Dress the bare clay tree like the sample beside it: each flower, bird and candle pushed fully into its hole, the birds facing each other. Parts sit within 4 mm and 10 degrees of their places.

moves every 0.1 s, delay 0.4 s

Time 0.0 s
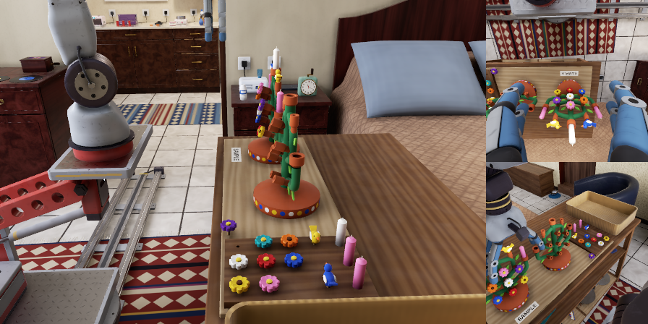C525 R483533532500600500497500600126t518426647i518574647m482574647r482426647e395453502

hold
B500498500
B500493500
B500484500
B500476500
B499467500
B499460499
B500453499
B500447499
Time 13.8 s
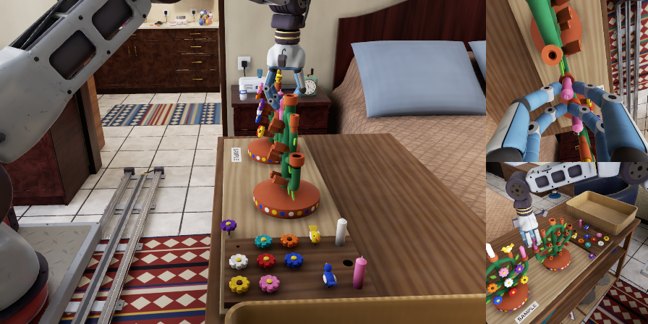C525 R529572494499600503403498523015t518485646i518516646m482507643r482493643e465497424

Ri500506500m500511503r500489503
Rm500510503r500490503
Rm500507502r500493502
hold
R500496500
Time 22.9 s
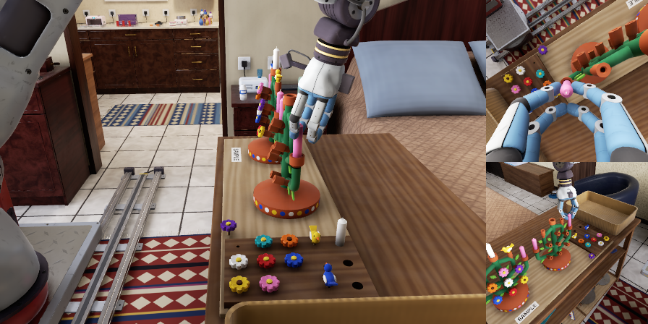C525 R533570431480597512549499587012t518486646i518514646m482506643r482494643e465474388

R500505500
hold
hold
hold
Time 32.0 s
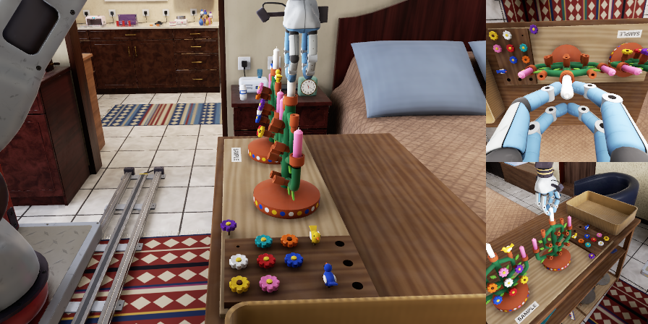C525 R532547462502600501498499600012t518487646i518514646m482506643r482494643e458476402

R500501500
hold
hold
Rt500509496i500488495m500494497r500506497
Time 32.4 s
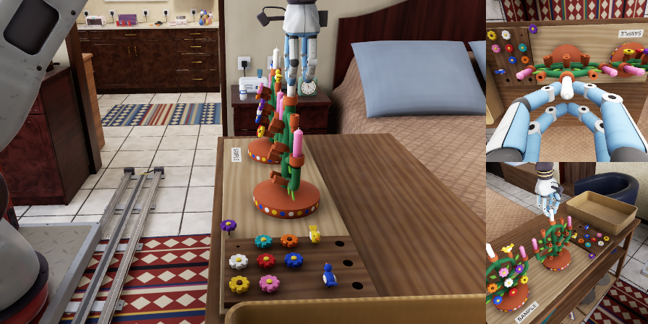C525 R532549462502600501498499600012t518487646i518514646m482506643r482494643e458476402

Rt500502499i500497499m500498499r500502499
Rt500499500i500501500m500501500r500499500
hold
Rt500499500i500501500m500501500r500499500
Rt500499500m500501500r500499500
Rt500496500i500503500m500503500r500497500
Rt500493500i500507500m500510501r500490501
Rm500512502r500488502
Ri500504500m500511502r500489502
Ri500501500m500507502r500493502
hold
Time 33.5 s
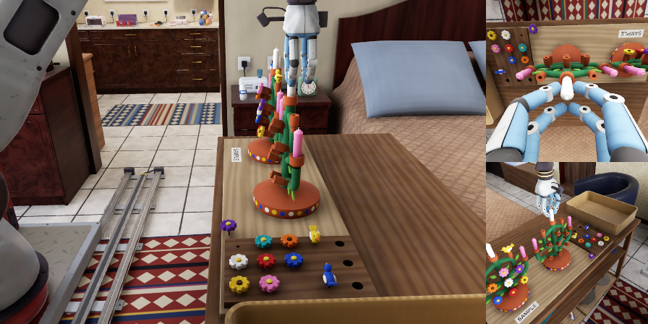C525 R532549462502600501498499600019t518482646i518518646m482509643r482491643e458476402

R500496500m500502501r500498501
R500486500
R504478497500501500500
R515479488500505501500
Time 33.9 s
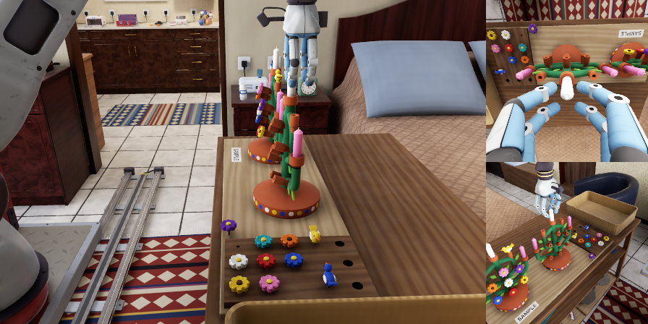C525 R532549462502600501498499600029t518477646i518523646m482521646r482479646e458476402

R525488479500509502500t500499500i500501500m500502500r500498500
R525502474500515503500
R518513473500518503500
R511521472499520504500
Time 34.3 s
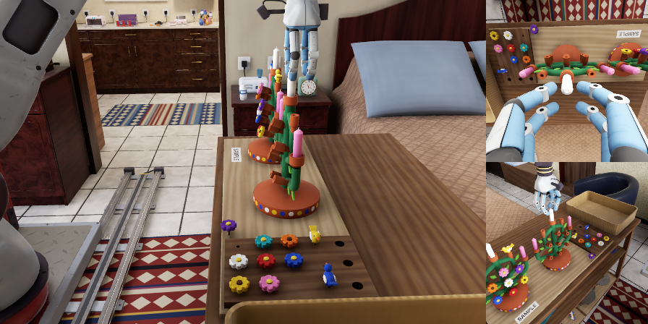C525 R533543461502600501499499600029t518477646i518523646m482522646r482478646e459476402

R508524472499520504500
R505525474499520503500
R504525475499520503500
R502526476499520503500
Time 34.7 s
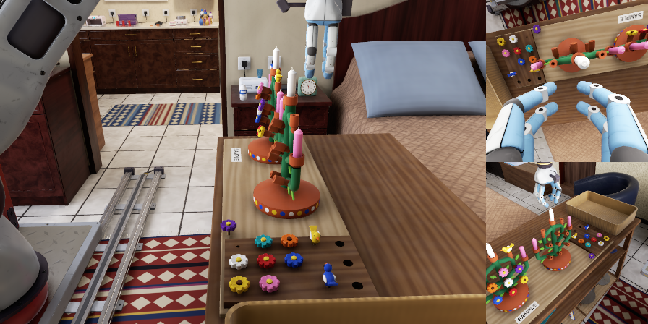C525 R542545451498600501520500598031t518477646i518524646m482524646r482476646e464478398

R502528476498520503500
R501528476498520503500
R501528477498520503500
R500528477497519504500
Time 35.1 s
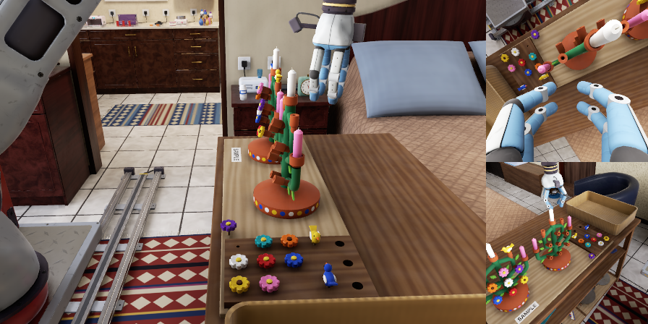C525 R544555440493600501547503588031t518477646i518524646m482524646r482476646e467478394

R500529478497519504500
R501530478497520503500
R500529479497520503500
R499530480497519503500
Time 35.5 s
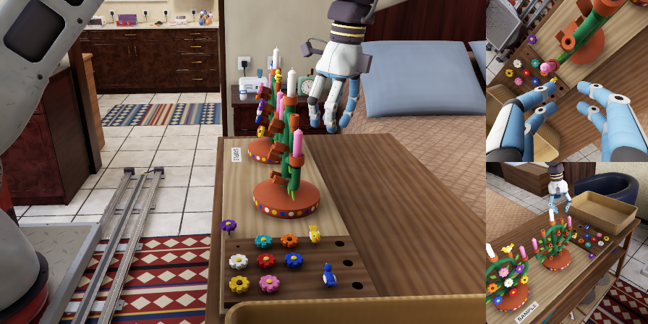C525 R544566431489599501569507572031t518477646i518524646m482524646r482476646e469479391

R499531480497519503500
R498530481496520503500
R498531482496520504500
R497532484496519504500
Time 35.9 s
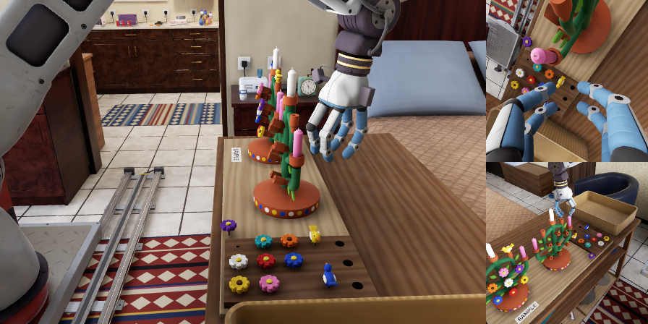C525 R544578422484599500586514550031t518477646i518524646m482524646r482476646e474481388

R496534485496518503500
R494536487496516502500
R494535490496513502500
R494529494
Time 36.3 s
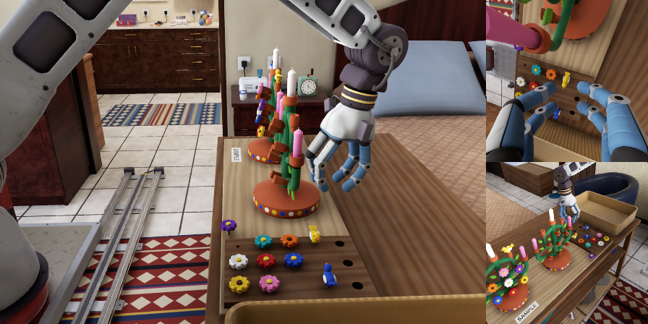C525 R543591414479598501595521524031t518477646i518524646m482524646r482476646e479485386

R495520498499503500500
R496512500
R498507500
R500503500
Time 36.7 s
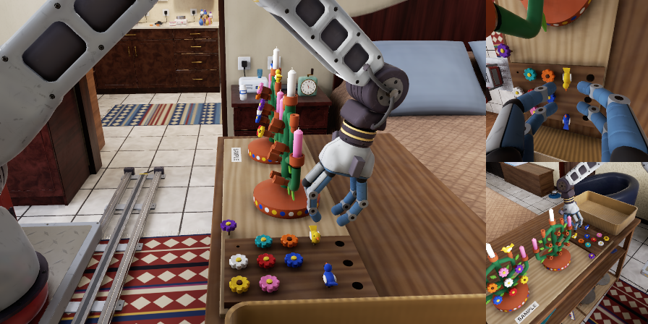C525 R541605410475597500597525502031t518477646i518524646m482524646r482476646e483490386

hold
hold
R498506500501499500500
R496512500
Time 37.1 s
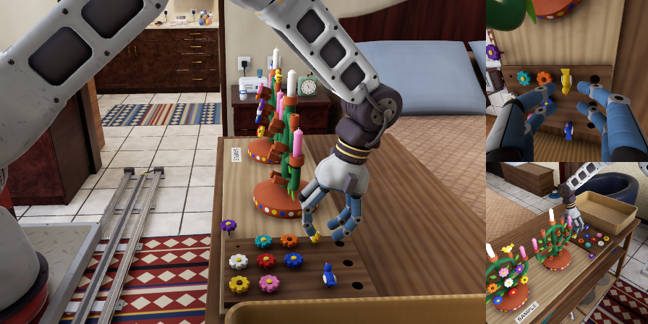C525 R540610409476597500597524501031t518477646i518524646m482524646r482476646e484491387

R496516500501499501500
R496514500501499501500
R497511500
R498507500t500501500i500499500m500499500r500501500
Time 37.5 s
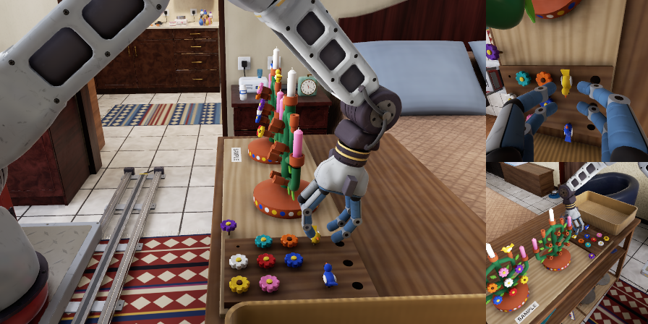C525 R539612409475597501597524502031t518477646i518524646m482524646r482476646e485492387

R500504501t500504500i500495500m500495500r500505500
Rt500508500i500492500m500492500r500508500
R500500500t500510500i500490500m500489500r500511500
Rt500501500i500498500m500498500r500502500
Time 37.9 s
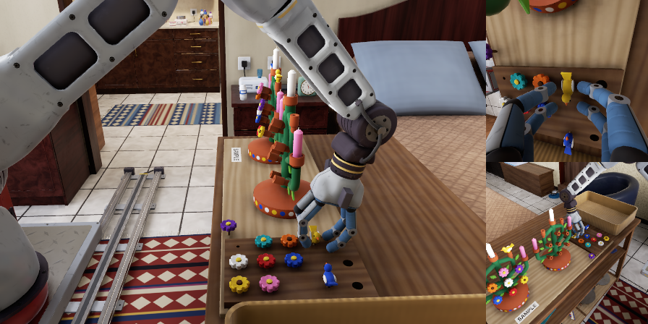C525 R538617409475597501597525503031t518477646i518524646m482524646r482476646e486494387

Rt500505498i500492497m500491497r500509497
Rt500509496i500485494m500486494r500514494
Rt500514495i500481492m500482492r500518492
R500498500t500512495
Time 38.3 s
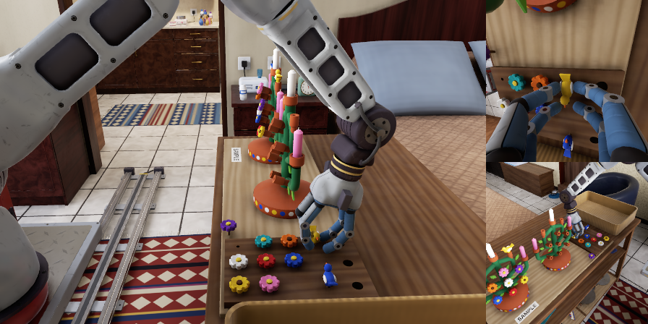C525 R538617410475597501597525503016t518484647i518517647m482515647r482485647e486494387

R500491500t500513495i500482493m500490496r500510496
R500480500501499499500
R502467500502492496500
R504458499504483494500i500481492
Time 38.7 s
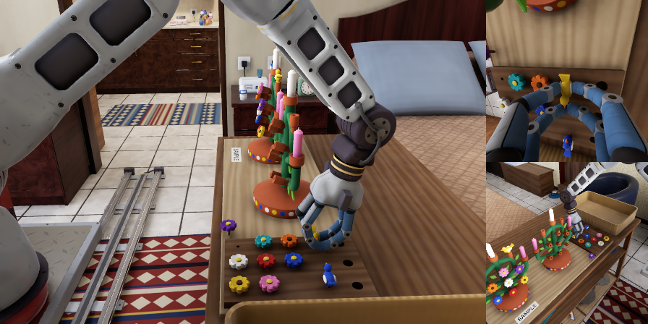C525 R538617410475597501597525503013t518486646i518514645m482506643r482494643e486494387

R505458500505473493500
R506462501505466493500
R506466503505462493500
R505466504504462493500
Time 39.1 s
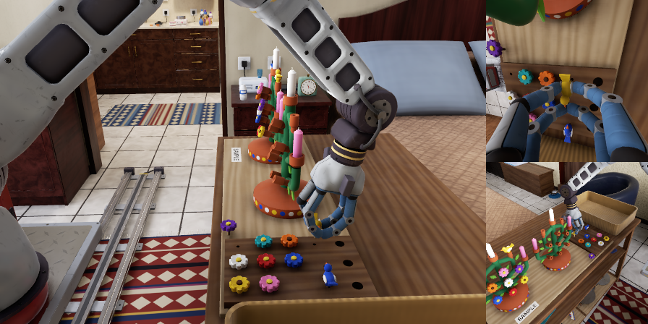C525 R539605409479598501597520514012t518486646i518514646m482506643r482494643e480486385

R504467506503462493500
R504467509502462493500
R503469511501462494500
R501470513500461494500
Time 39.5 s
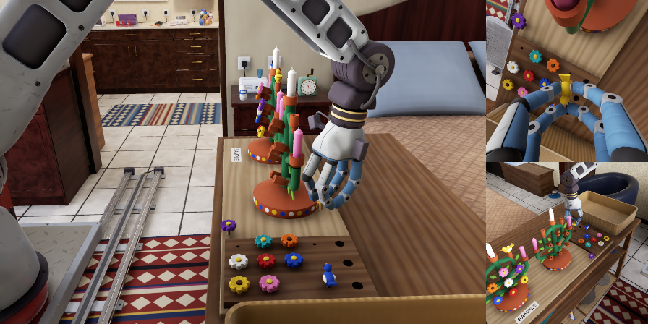C525 R541591410489599500579509560012t518486646i518514646m482506643r482494643e472479384

R499471515500461494500
R498472516499461494500
R496473518498461494500
R494474520498461495500
